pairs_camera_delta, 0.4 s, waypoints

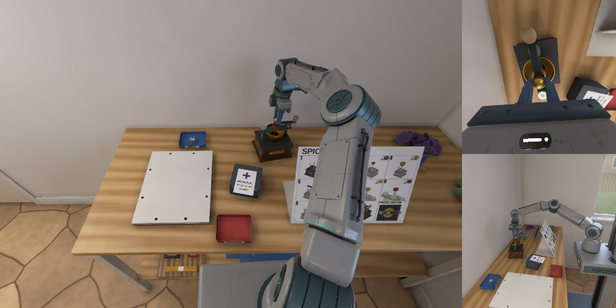R 197 -149 940, -1 66 75, 12 75 -66, 23. Base. Head -3 49. Camera 800, 0 -66 -75

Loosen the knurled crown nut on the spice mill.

position x=+0 y=+0 z=+1 rotation rx=+0.3 ry=-33.7 rz=-38.8 grip=-23 | base forward=+1 left=+0 turn_left=+0.0
